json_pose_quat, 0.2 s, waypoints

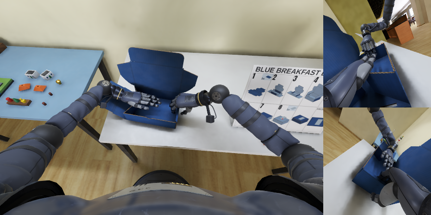R 454 -93 45, 9 16 -98, 21 96 17, 25, tips 15 27 124, 21 68 125, 4 68 125, -13 70 122, -27 72 109. L 486 88 7, -22 -41 -88, 3 90 -43, 28, tips 51 -105 74, 27 -143 97, 4 -153 102, -18 -145 97, -39 -120 88. Base. Head -1 58. Camera 116 -3 637, 53 -1 -85, -2 -100 0
{"right": {"position": [0.454, -0.093, 0.045], "rotation": [0.035, 0.107, 0.990, 0.083], "gripper": 0.025, "thumb": [0.015, 0.027, 0.124], "index": [0.021, 0.068, 0.125], "middle": [0.004, 0.068, 0.125], "ring": [-0.013, 0.070, 0.122], "little": [-0.027, 0.072, 0.109]}, "left": {"position": [0.486, 0.088, 0.007], "rotation": [0.104, -0.041, -0.970, 0.218], "gripper": 0.028, "thumb": [0.051, -0.105, 0.074], "index": [0.027, -0.143, 0.097], "middle": [0.004, -0.153, 0.102], "ring": [-0.018, -0.145, 0.097], "little": [-0.039, -0.120, 0.088]}, "base": [0.000, 0.000, 0.000], "head": [-0.021, 1.017]}

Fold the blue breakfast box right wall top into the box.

{"right": {"position": [0.456, -0.092, 0.052], "rotation": [0.032, 0.107, 0.992, 0.061], "gripper": 0.029, "thumb": [0.015, 0.025, 0.124], "middle": [0.004, 0.069, 0.125], "little": [-0.027, 0.071, 0.110]}, "left": {"position": [0.486, 0.090, 0.001], "rotation": [0.114, -0.038, -0.967, 0.224], "gripper": 0.029, "little": [-0.040, -0.123, 0.085]}}
